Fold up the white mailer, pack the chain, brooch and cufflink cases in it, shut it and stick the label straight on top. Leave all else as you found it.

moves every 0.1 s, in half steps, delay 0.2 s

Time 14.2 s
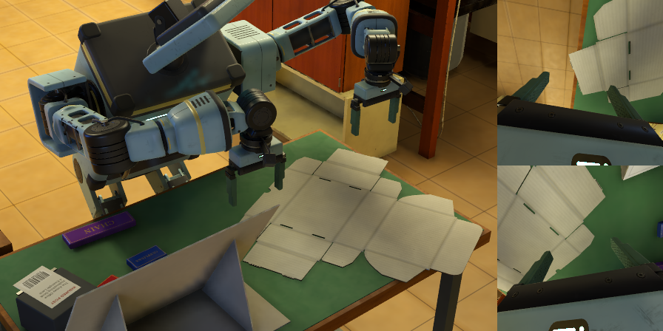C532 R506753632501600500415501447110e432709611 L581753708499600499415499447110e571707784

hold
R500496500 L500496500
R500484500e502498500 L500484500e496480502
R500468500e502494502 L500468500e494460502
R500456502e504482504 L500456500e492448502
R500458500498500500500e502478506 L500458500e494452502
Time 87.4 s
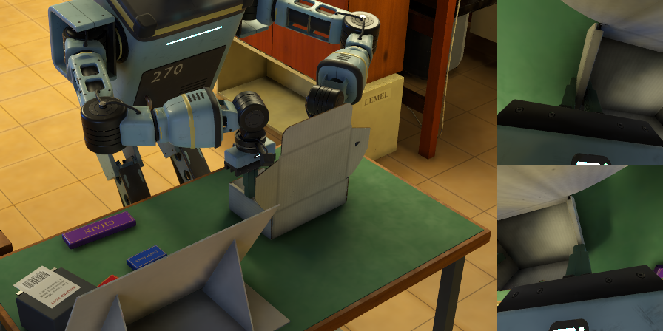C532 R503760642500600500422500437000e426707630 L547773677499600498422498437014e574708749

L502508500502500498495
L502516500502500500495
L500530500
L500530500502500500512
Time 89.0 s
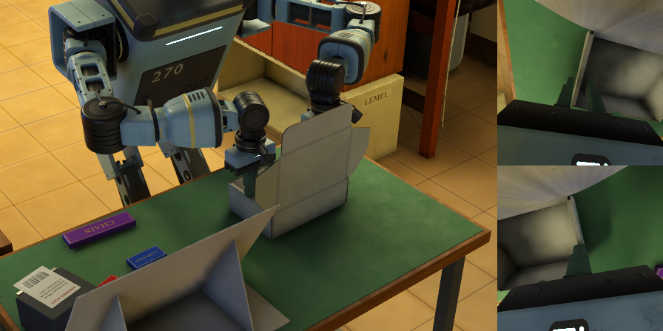C532 R503760642500600500422500437000e426707630 L547757677500600500422500437024e575700749

hold
L500510498
L500524498
L500534498
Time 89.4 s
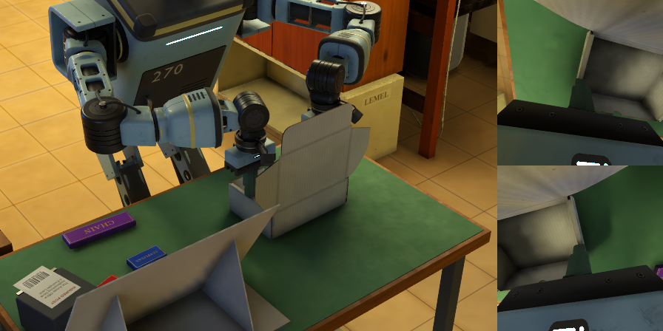C532 R503760642500600500422500437000e426707630 L547757677500600500422500437000e575700749

L502538500
L502538500
hold
hold
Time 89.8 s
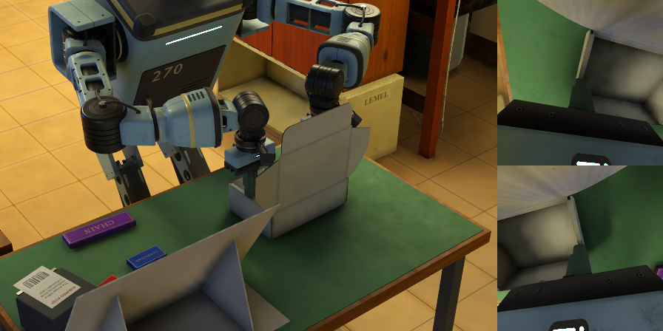C532 R503760642501600499422500437000e426707630 L547760677500600499422500437000e575702749

hold
hold
R494484498 L504500502
R484456496502504502512 L508464506502496502500
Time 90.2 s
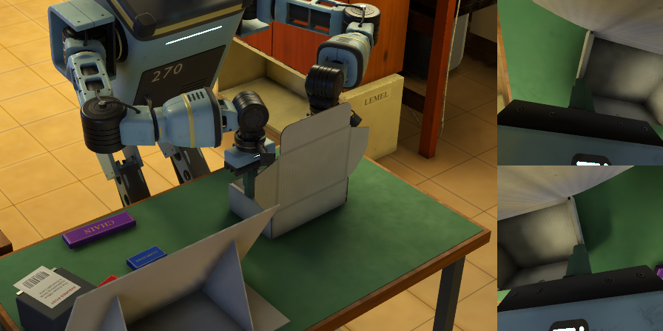C532 R503760642501600499422500437000e426707630 L547760677500600499422500437000e574702749

R450452493500528500500 L520442519496476512500e521472541
R408474495500552500519 L531440535491454524500
R386494493500564500500 L543454545491440532500
R382504491500568500512 L547464545491436534500
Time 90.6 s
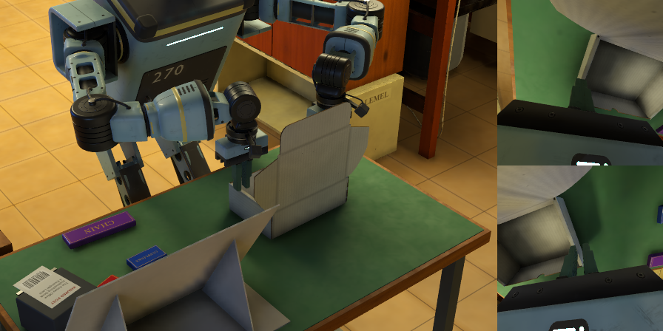C532 R495753641500600500414500449019e422704628 L550752680494600498430495428000e576699752

R382506489500568500500 L551468545491434534500
R380504491500566500512 L549466545491434534500
R378504493500566502500 L549466545491434534500
R380504491500566502512 L549466541491434534500e507498600
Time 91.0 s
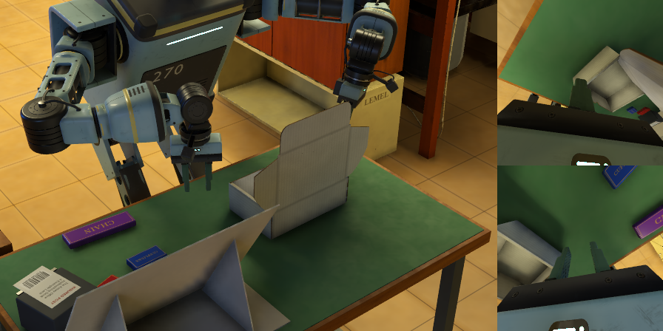C532 R470753639501600500400501496044e397704626 L560744690474595483475476406000e583700772

R382504489500566500500e381482543 L549470529491434534500
R380504491500566500512 L546472513491434534510
R380502491500566500500 L540474491489436532508
R382506491502564502509 L535484471491436532512
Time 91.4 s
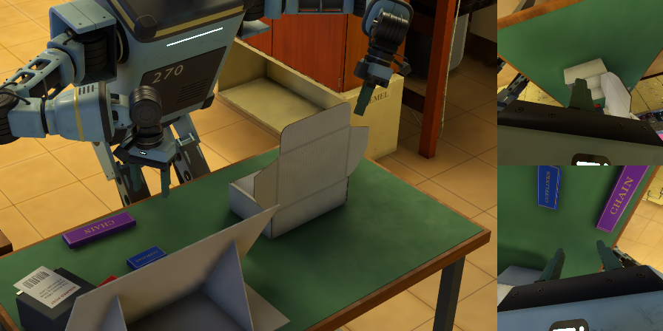C532 R444754636501600500410501544068e370703633 L571736697465585461529470409000e585700793

R396504491500558502500 L530488445491434534500
R416502494500548502500 L526494425491434534517
R452500497500528502500 L522498411489434532500
R484500498 L521498405489434532508
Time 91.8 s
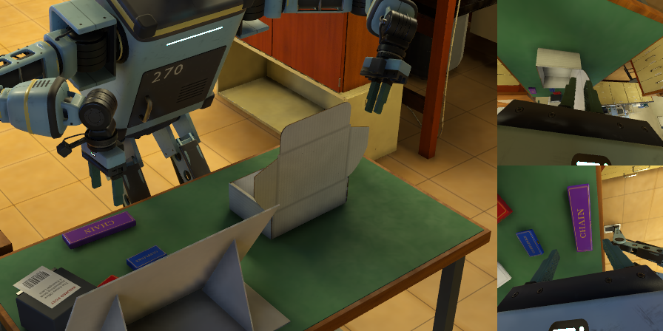C532 R421755634500600500439501579082e346699648 L578733690470573439575478437023e584701799

L518498408489438532500e501498450
L516498418491446528500
L509498450494466516500
hold
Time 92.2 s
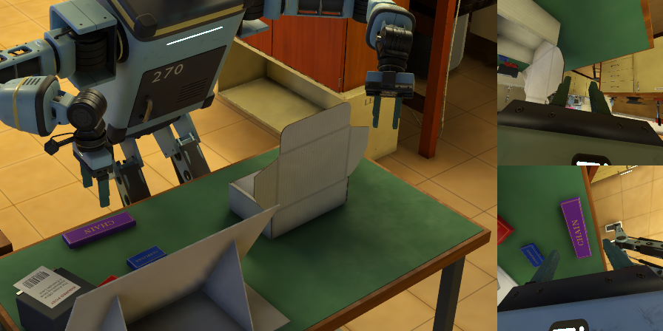C532 R417754634500600500445500584082e342697653 L583732670486563424598496479035e585702790

hold
hold
hold
hold
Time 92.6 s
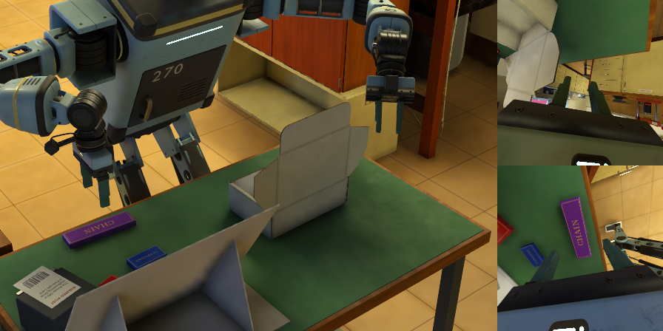C532 R417755634500600500445500584082e342697653 L584732666491561421599500489035e585702786

hold
hold
L500500502
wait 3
R502540496
R504576494
R502588494500498500500
R502576498500498498492
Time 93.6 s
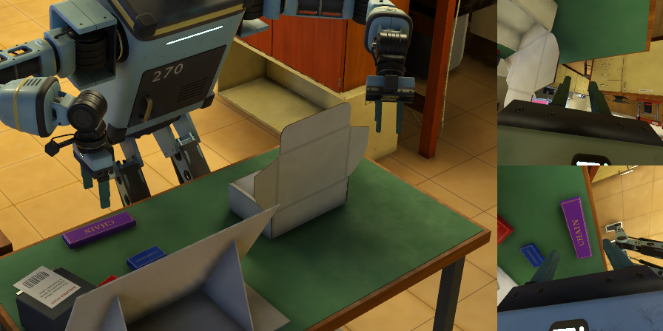C532 R417758634500600500445500584082e342698653 L584732667491561421599500489035e585702786

R500560500
R500544500
R500524500
hold
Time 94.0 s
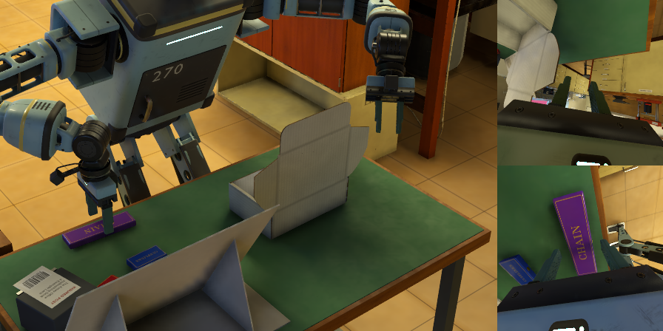C532 R417774633500600500445500583074e344700650 L584732667491561421599500489035e585702786

hold
R500498500500500500484
R500500500
hold
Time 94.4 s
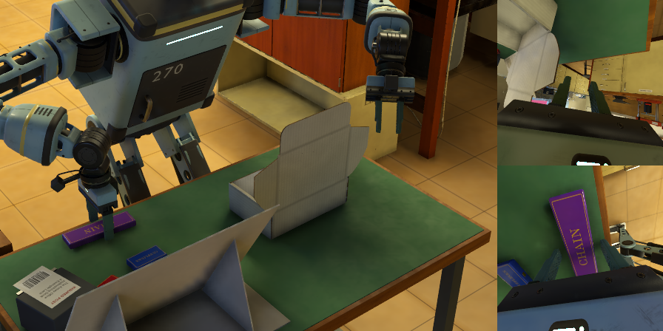C532 R417777633500600500445500583074e345701650 L584732667491561421599500489035e585702786

hold
R500500500500500500483
hold
hold
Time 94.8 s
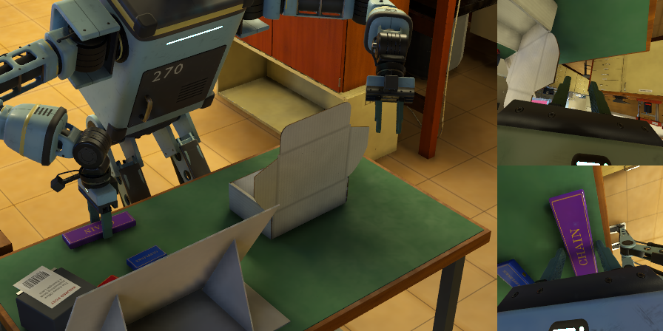C532 R417777633500600500445500583058e345701650 L584732667491561421599500489035e585702786

hold
R500500500500500500492
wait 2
R500468500
R502434500
R506402500
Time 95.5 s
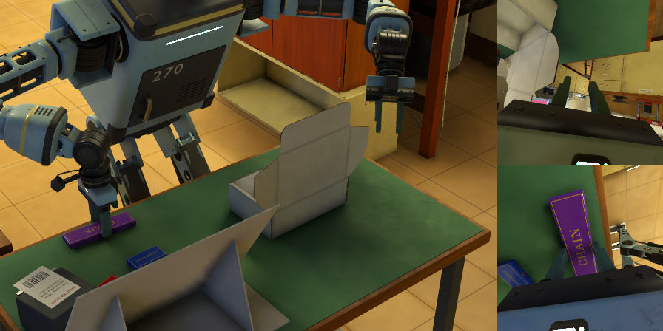C532 R417777633500600500445500583047e345701650 L584732667491561421599500489035e585702786

R518390504
R560416514
R601456523500498502500e584516424
R623484527500496502500e616516413
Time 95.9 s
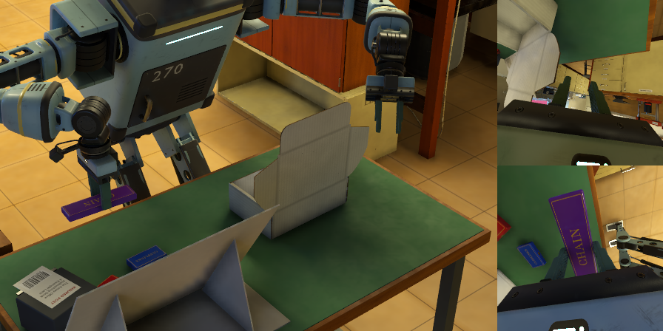C532 R421756634501600500445501583047e344698651 L584732667491561421599500489035e585702786

R627496529500496500500
R627502531
R627502531500498498500
R629502532500496498500
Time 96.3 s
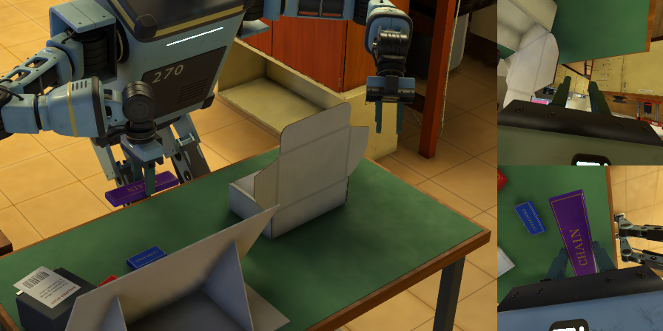C532 R446753640499600500443500582047e366702635 L584732666491561421599500489035e585702786

R627500531e635504476
R627500531500496498500
R627500531
R627502531500496498500
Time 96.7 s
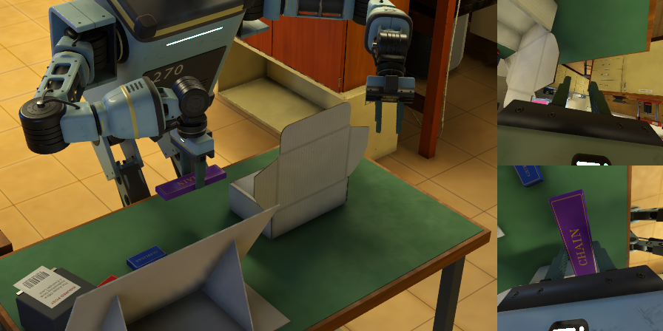C532 R474753647499600500441499581047e396704626 L584732666491561421599500489035e585702786

R627502529
R627502529
R625500529498496498500
R613500527
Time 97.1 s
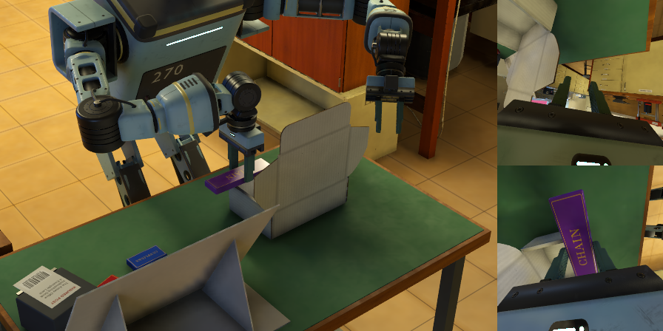C532 R501753654500600501439499579047e424705629 L584732667491561421599500489035e585702786

R593500523500496500500
R554502511
R518500502500500498500
hold
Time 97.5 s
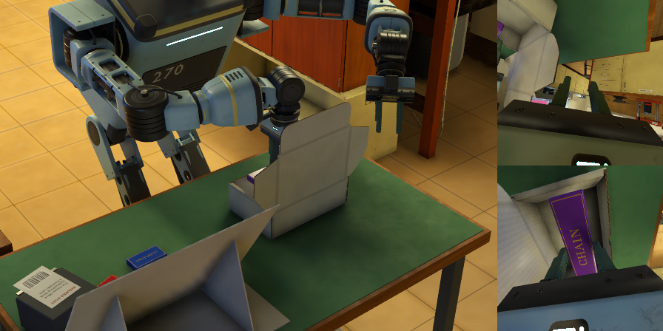C532 R523753660499600500437499578047e447705639 L584732667491561421599500489035e585702786

hold
hold
hold
R500538500
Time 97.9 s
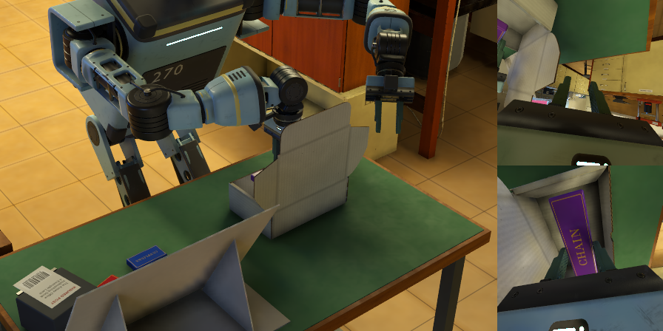C532 R524753660500600500438500578047e449705640 L584732666491561421599500489035e585702786

R500576500
R500596500
R500588500
R498568502
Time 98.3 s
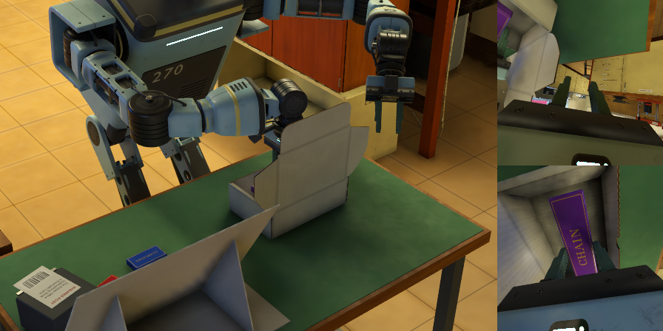C532 R524764660500600500438500578047e449709640 L584732667491561421599500489035e585702786

R500542500500500500518
R500520498
hold
hold
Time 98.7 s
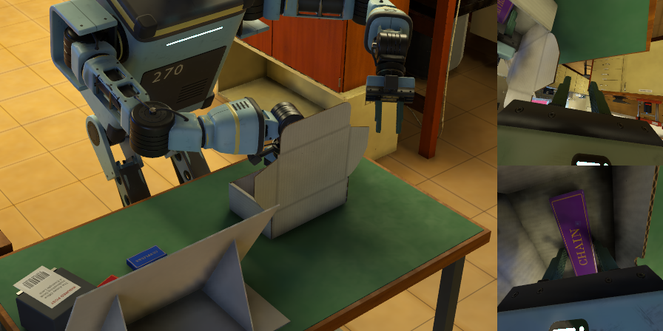C532 R524776660500600500438500578060e449716642 L584732667491561421599500489035e585702786

hold
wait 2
R500464500
R500426500
R500396498
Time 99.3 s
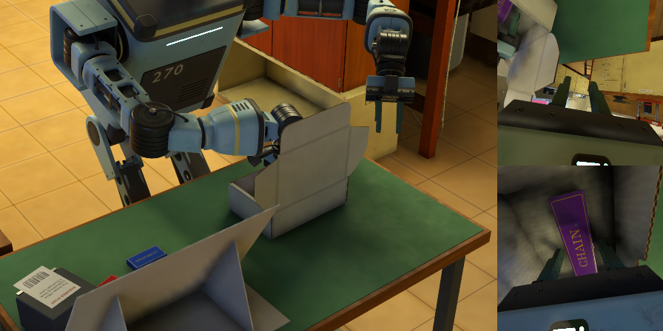C532 R524776660500600500438500578065e449717642 L584732667491561421599500489035e585702786

R490390492500502500500
R461422465500516500500
R428464436500530500504
R408492419500538502500e405494455
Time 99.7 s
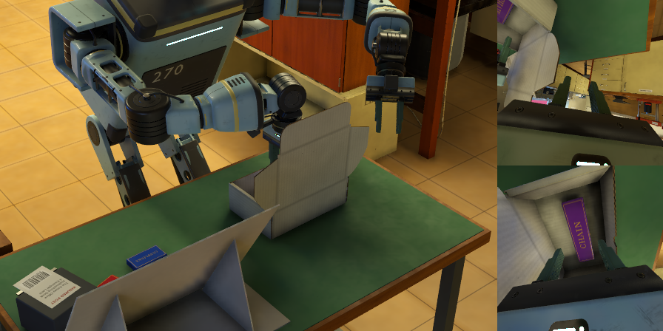C532 R522755659501600500439500579065e448707640 L584732667491561421599500489035e585702786

R404500417500538502500e399494461
R406504419500538500500
R406506419500538500504
R406504419500538502500
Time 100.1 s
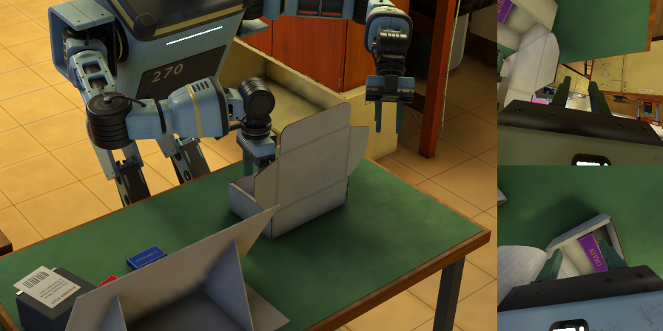C532 R503753642500600500463500593069e430704631 L584732666491561421599500489035e585702786

R406502417500538502500
R406502417500538500500
R406502419500538500503
R406502419500538502500
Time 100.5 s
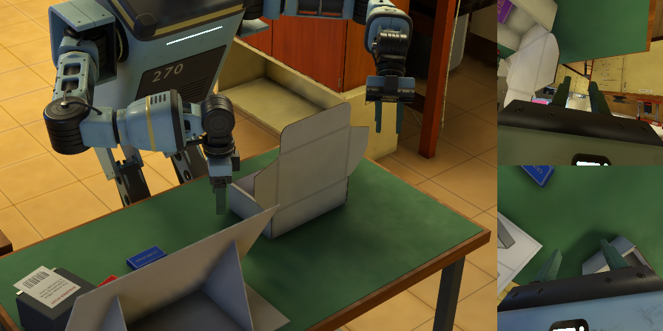C532 R483753624500600500491500600073e408705626 L584732667491561421599500489035e585702786

R406504419500538502500
R406504419498538500500e432490510
R406502419498538500504
R408502419500538500500
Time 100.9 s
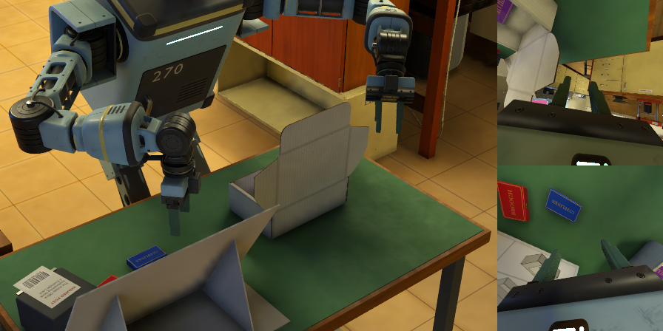C532 R463754606500600500519500598076e391705627 L584732667491561421599500489035e585702787

R408502421500538502500
R418502428500534502500
R432502440500528500500
R461502465498516500500
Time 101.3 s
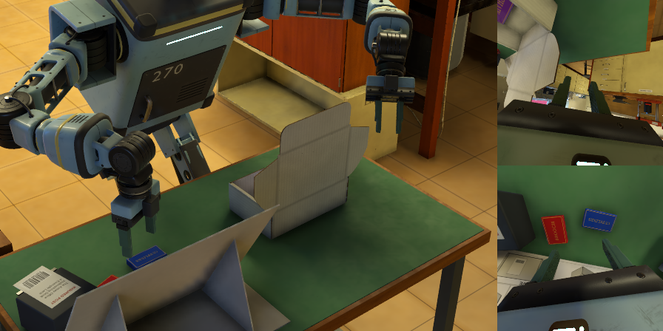C532 R443754589500600500546500589080e379703630 L584732667491561421599500489035e585702786

R486500488
R500500500
hold
hold
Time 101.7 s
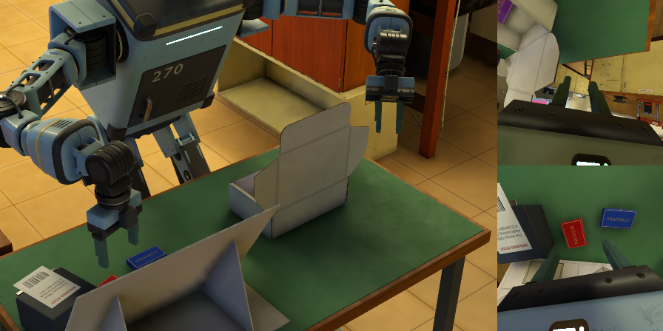C532 R436755582500600500555500584080e376703631 L584732667491561421599500489035e585702786

R494524494
R486548488500502500497
R484564488
R488568490
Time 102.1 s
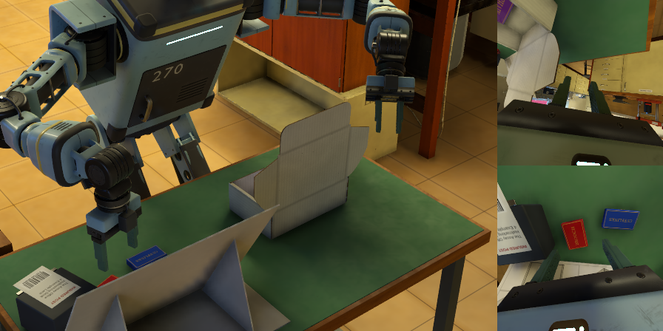C532 R435758581500600500555500584080e376704631 L584732667491561421599500489035e585702786

R494564494500500500500
R498554498
R498540500
R498530500e502502500
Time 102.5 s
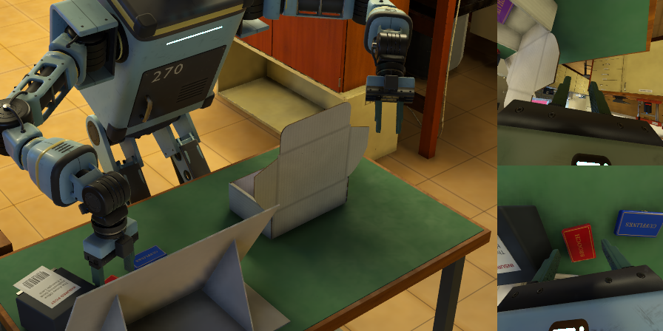C532 R433772579500600500555500583077e376708631 L584732667491561421599500489035e585702786

R500516500
hold
hold
R500500500500500500485
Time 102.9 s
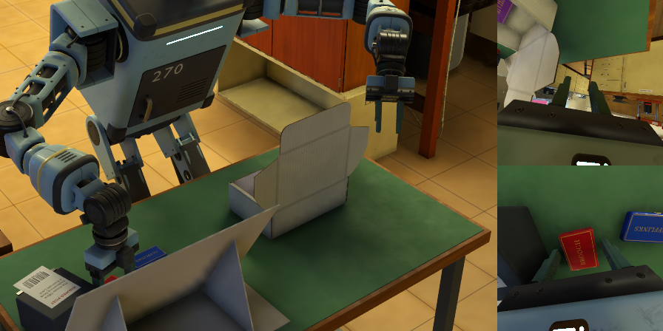C532 R433777579500600500556500583077e377710631 L584732667491561421599500489035e585702786

hold
hold
hold
R500500500500500500487
hold
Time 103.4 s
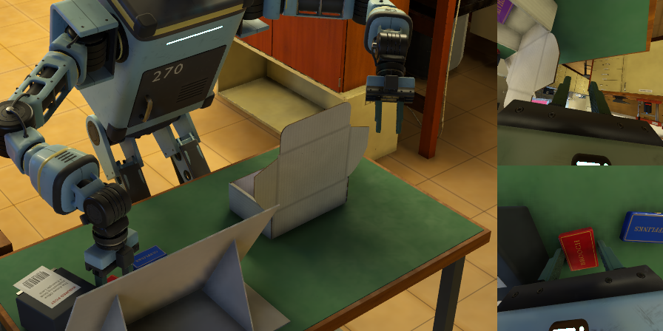C532 R433777579500600500556500583062e377710631 L584732667491561421599500489035e585702786

hold
hold
R500500500500500500492
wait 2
R500470500
R500436500
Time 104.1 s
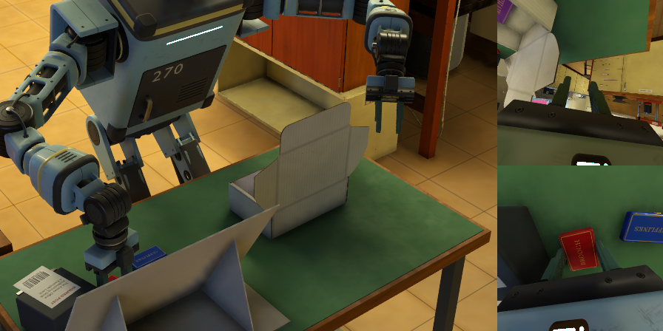C532 R433777579500600500556500583055e377710631 L584732667491561421599500489035e585702786

R504404502
R514392510500498500500
R543414535500486500500
R572450562502472500500
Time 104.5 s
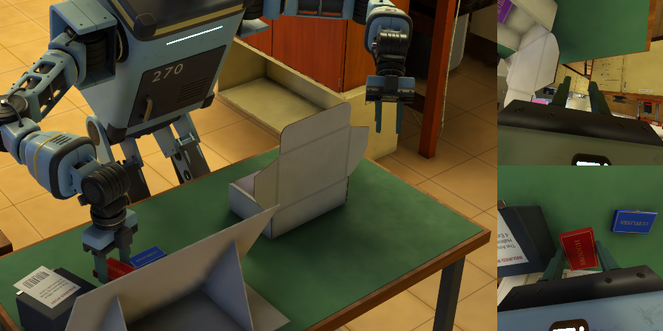C532 R434762580500600499555500583055e375706631 L584732667491561421599500489035e585702786

R590480576502466502500
R594494581500466500500e540496487
R596500583500466500500
R596500581502466500500
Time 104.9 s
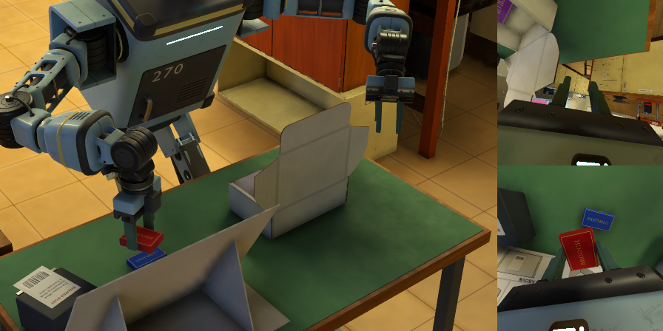C532 R449752593500600500538500593055e379703630 L584732667491561421599500489035e585702786

R596502581502464498500
R596502583500464498500
R596500583500466500500
R596500583500466500500
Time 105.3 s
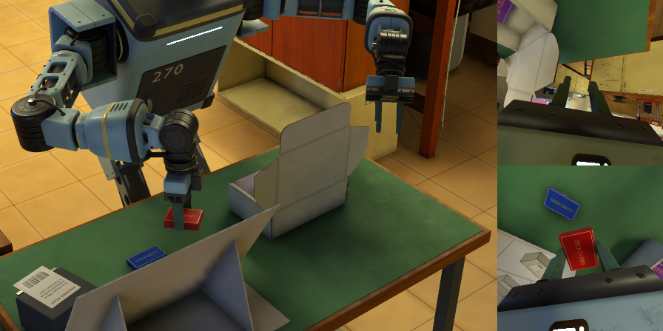C532 R469753611500600500512500599055e392704627 L584732667491561421599500489035e585702786

R596502581502466500500
R596502581502466498500e596500509
R596500583500466498500e596496515
R594500583500466498500e597496521
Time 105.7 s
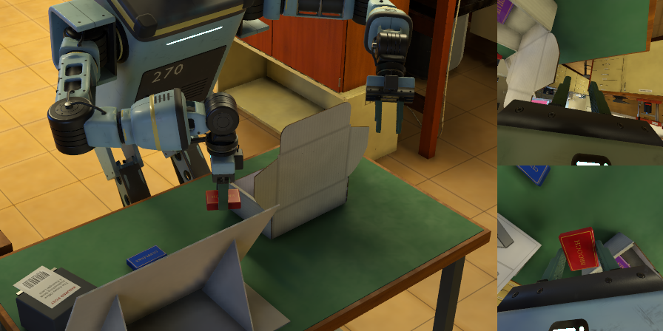C532 R487753627499600500490500599055e410705627 L584732667491561421599500489035e585702786

R594500581500466500500
R596500581500466500500
R596500583500466500500
R594502581500466498500
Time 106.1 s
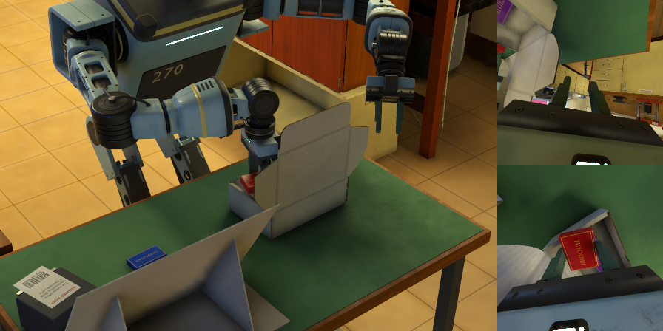C532 R510753647500600500462500592055e432704631 L584732667491561421599500489035e585702786

R584500572500468498500
R570500562500474498500
R541500535500486500500
R514500510
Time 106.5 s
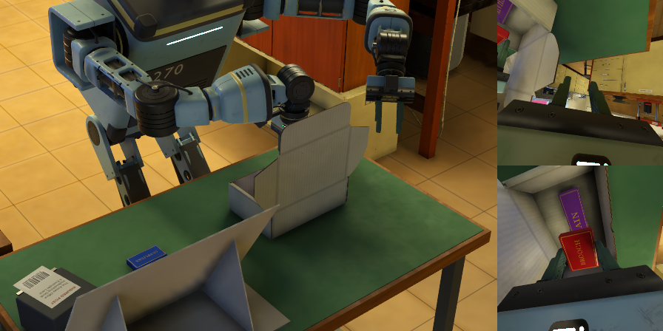C532 R529753664500600500441500580055e453704642 L584732667491561421599500489035e585702786

hold
hold
hold
hold
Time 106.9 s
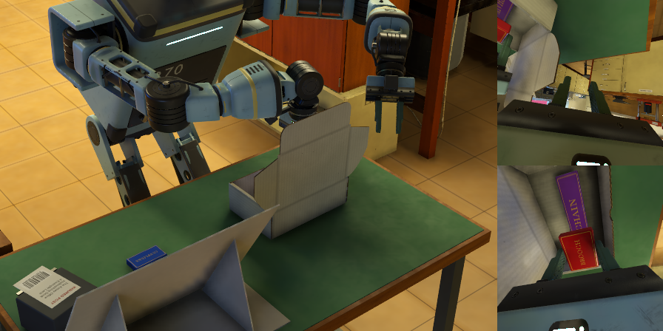C532 R533753667500600500438500578055e458704647 L584732666491561421599500489035e585702786

R500530500
R498562500
R498578502
R500572500
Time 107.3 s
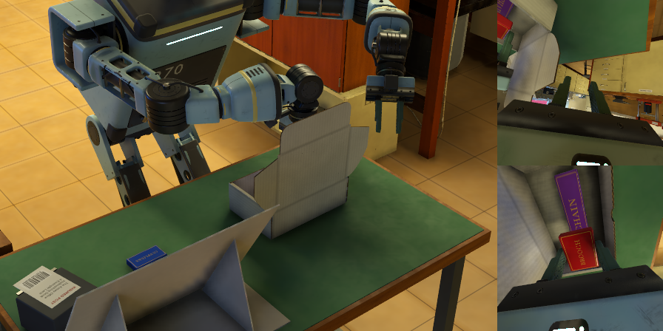C532 R533758667500600500438500578055e458705647 L584732667491561421599500489035e585702786

R500556500
R500536502500500498518
R500518500
hold
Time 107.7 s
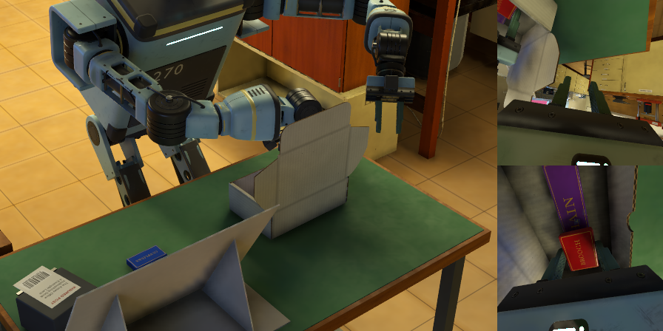C532 R533771667500600500438500578055e458712648 L584732667491561421599500489035e585702786

hold
hold
hold
R500466500
R498428498
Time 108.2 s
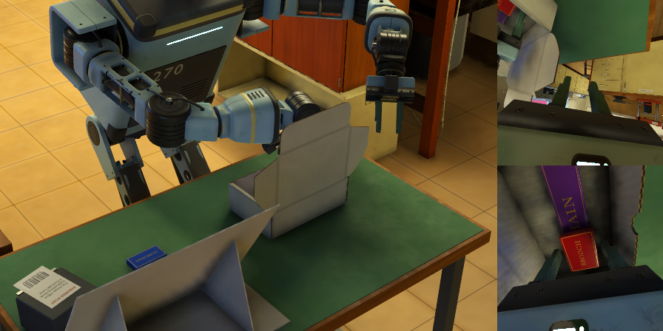C532 R533773667500600500438501578073e457714648 L584732667491561421599500489035e585702786

R490404492
R473408481
R441440458
R414480438500498502500
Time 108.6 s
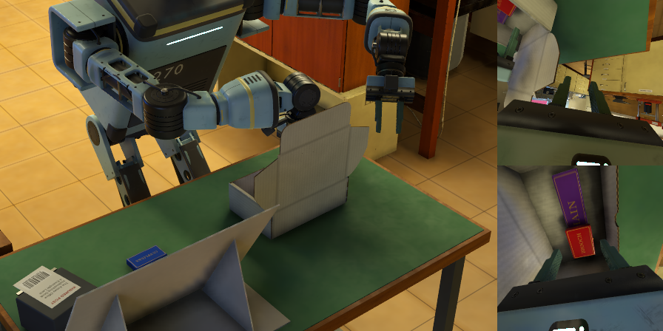C532 R531758666501600499438501578073e456707646 L584732667491561421599500489035e585702786

R400502429
R398504431502498500503
R398502431
R398504429
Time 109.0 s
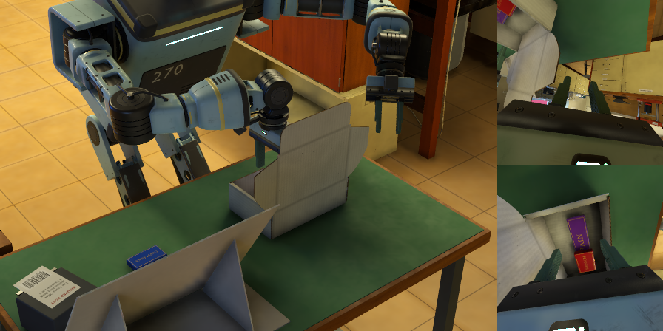C532 R513753653500600500437501578073e441704635 L584732666491561421599500489035e585702786

R400504429500498502500
R400504431
R400502431
R400502429
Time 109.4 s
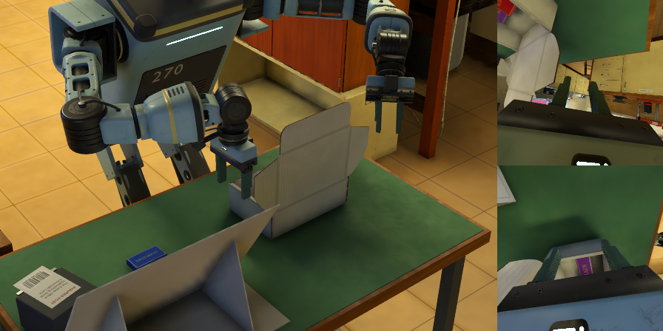C532 R491753637501600500436500577076e417705627 L584732667491561421599500489035e585702786

R400504429e400492505
R400504431500498502503e404490511
R400502431e412490516
R402504431e421490518
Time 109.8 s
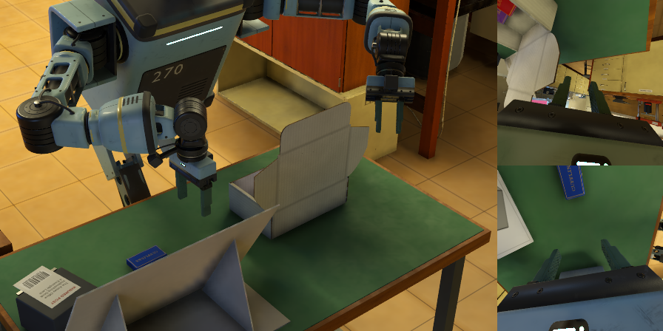C532 R469754622501600500436500577076e394704627 L584732667491561421599500489035e585702787

R412504440e429496520
R427500450e450494517
R457500471e470498511
R486500490
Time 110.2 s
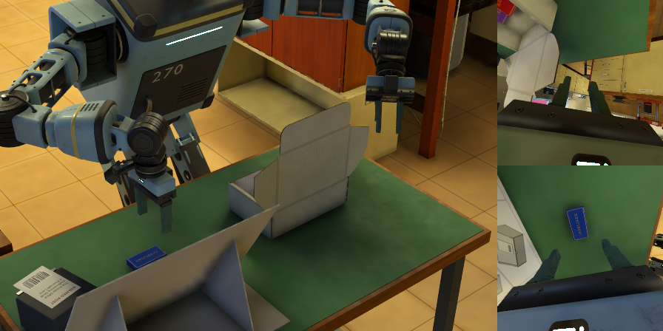C532 R452755609500600500435500576079e377703630 L584732667491561421599500489035e585702786

hold
hold
hold
R500500500500498500500
